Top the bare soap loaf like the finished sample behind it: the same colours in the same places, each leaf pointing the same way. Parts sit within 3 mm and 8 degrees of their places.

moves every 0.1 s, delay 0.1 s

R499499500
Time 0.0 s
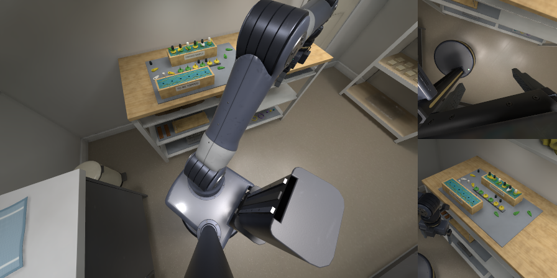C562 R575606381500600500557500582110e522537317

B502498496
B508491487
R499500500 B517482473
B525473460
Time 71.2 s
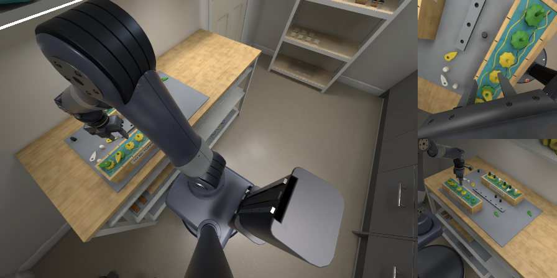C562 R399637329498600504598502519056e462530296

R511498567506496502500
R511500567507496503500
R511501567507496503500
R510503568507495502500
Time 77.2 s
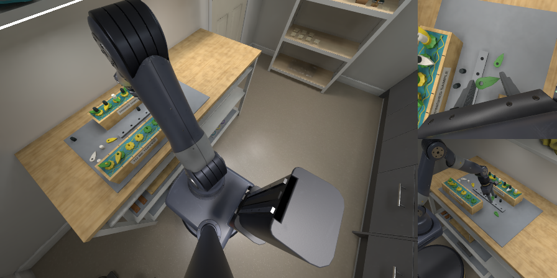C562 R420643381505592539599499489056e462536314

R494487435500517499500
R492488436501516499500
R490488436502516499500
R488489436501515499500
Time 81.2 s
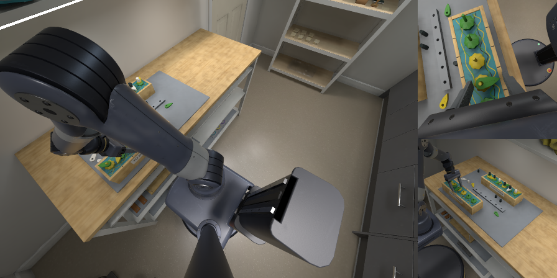C562 R407646316526589537582499443067e451534287

R502484503
R507480520499502502500
R513480539497503504473
R518485553495504506500
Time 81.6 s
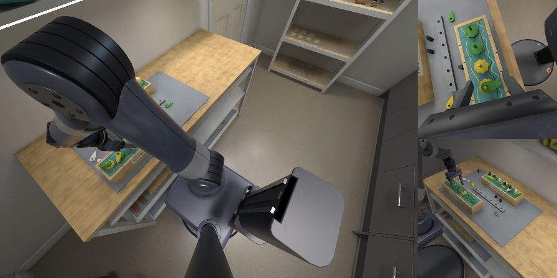C562 R409639322525590536581500442067e455532288

R520491558494505507500
R520496560493505507500
R520500561493506508500
R520504560493506508500
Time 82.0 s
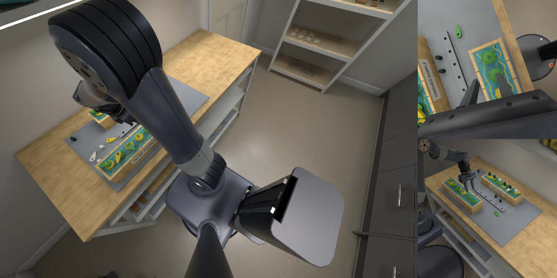C562 R418636350516596523576503435040e465530300

R520507560493506507500
R519511560492507507500
R519516559492507507500
R519522556493506506500
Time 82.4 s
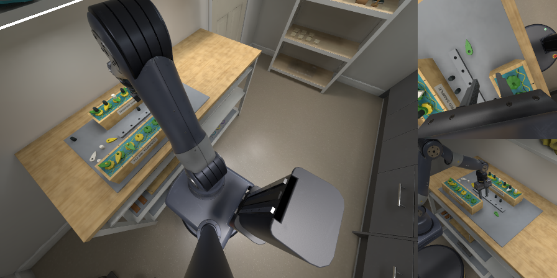C562 R425640373509599511570502428040e465533311

R517529552494505506500
R513536540495504505500
R509539527496504503500
R505533514498502502500
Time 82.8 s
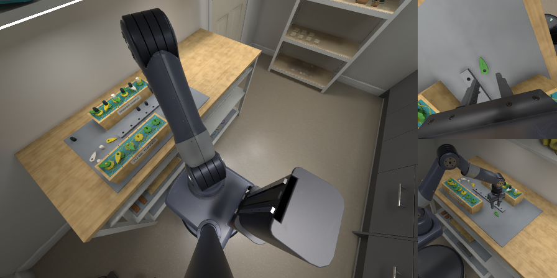C562 R431654393502600501564500423040e464544330

R503523506
R501511501500500500500
hold
R500500499
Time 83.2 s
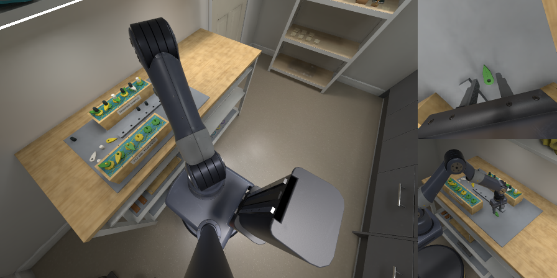C562 R432662396501600500563499422040e463550338

hold
hold
R500499499
R500499498
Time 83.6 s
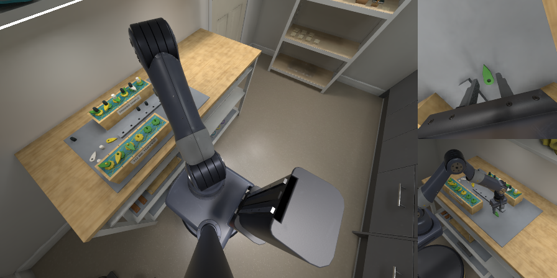C562 R432662395501600500563499422040e463550338

R500499498
hold
hold
R500508499
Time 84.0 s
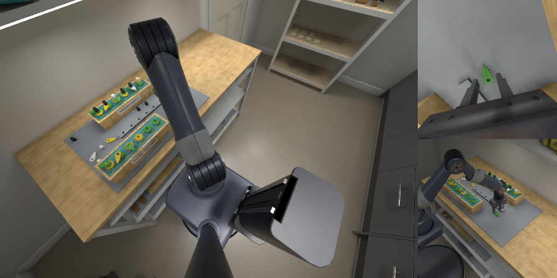C562 R432662395501600500563499422040e463550338

R500517499
R501516499
R501508499500500501481
R501502499
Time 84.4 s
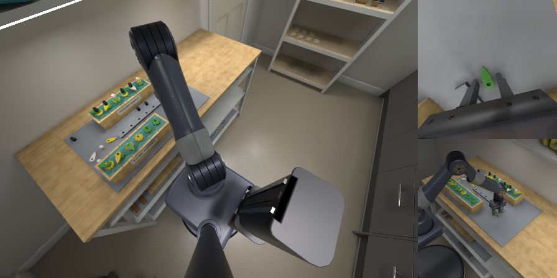C562 R432668395501600500563499422040e462553340

hold
hold
R500498500
R500491500
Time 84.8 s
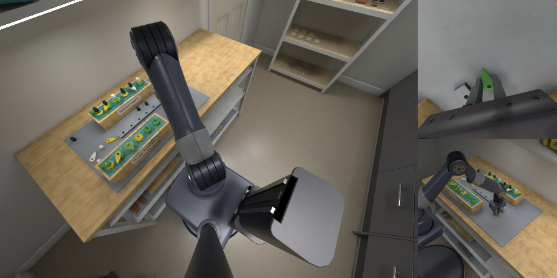C562 R432668395500600499563500422022e462553340

R500483498500499500500
R498471490500494500500
R494462480501487500500
R490460468500481500500
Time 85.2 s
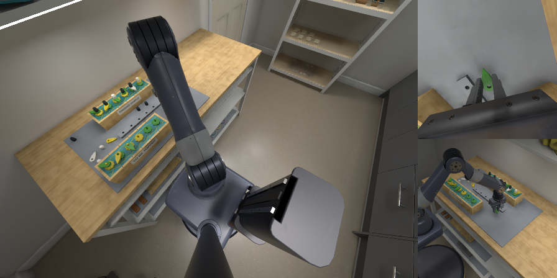C562 R430656391500600500570500429022e463546333

R487464459500478500500
R484470453500475500500
R483474449500472500500
R483479447499472500500
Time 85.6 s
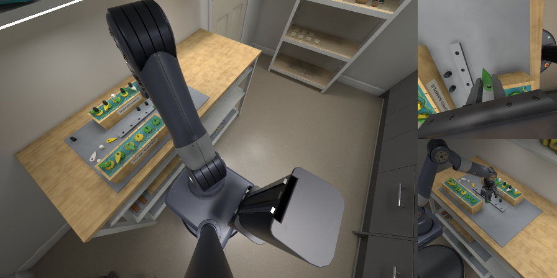C562 R425644374500600501589500454022e465538321

R483482446499472500500
R483486447499473500500
R482490446500474500500
R483494448500478500500
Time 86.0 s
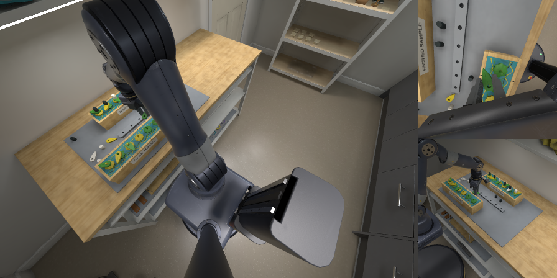C562 R416637348500600501600500499022e468530303

R485498453499483500500
R488505465499489500500
R492509477499494500500
R497507489
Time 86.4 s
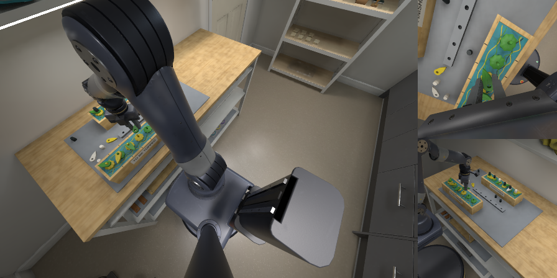C562 R411638333501600501598499517022e468528297

R499502497
hold
hold
R501500500
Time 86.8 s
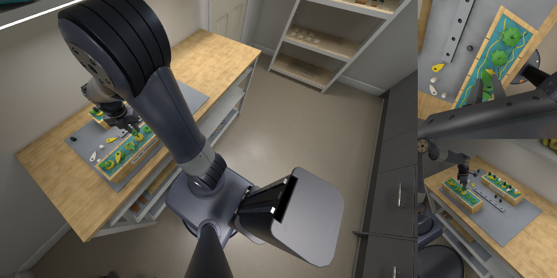C562 R411639331501600500598500518022e467529297

hold
hold
hold
hold
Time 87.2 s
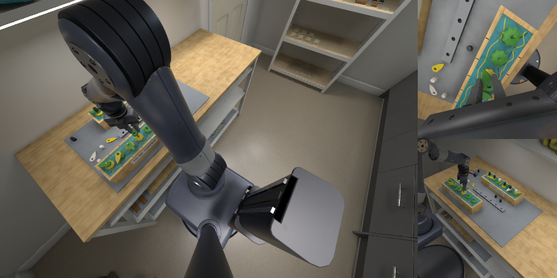C562 R411639331500600500598500518022e467529297

hold
R501502502500501500500
R501504503
R500505503500501500500
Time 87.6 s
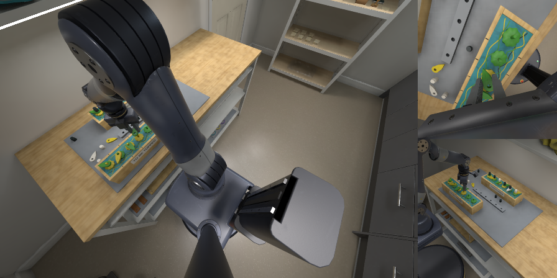C562 R411640332500600500598500517022e467529297

R500505501
R501507500
R501509500
R501506500
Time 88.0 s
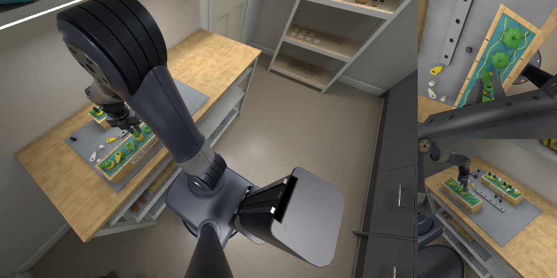C562 R411643332501600500599500517022e466530298

hold
hold
hold
hold
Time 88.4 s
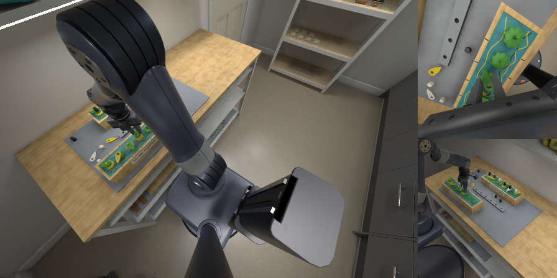C562 R411644332501600500599499517022e465530299

hold
R501500501
hold
R501500501
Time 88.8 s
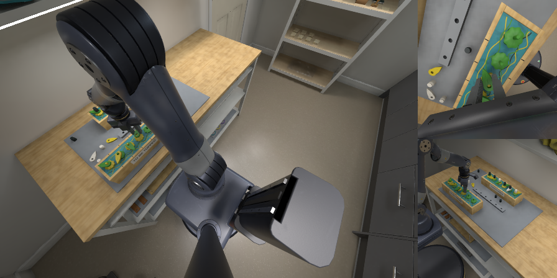C562 R411644333501600500599500517022e465530299

hold
hold
R501505500
R501509500
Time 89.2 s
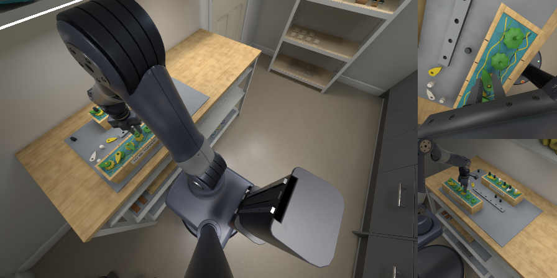C562 R411644333500600500599500517022e465530299

R501508500
R500504500500500500513
hold
hold
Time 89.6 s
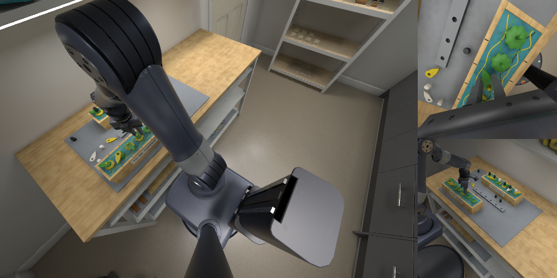C562 R411647333501600500599499517022e463531300

R501500500
hold
hold
hold
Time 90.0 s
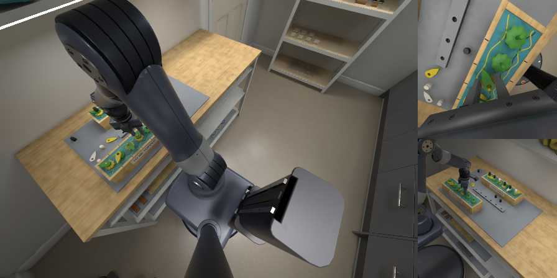C562 R411647333501600500599499517035e463531300

hold
R501498500
R501492500
R498484499500498501500
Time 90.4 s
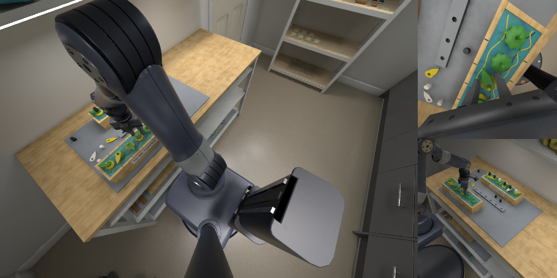C562 R411647333501600500599499517035e463531300

R483478494500490501500
R466478488500480500535
R453488484500471500500
R448499482500466500500
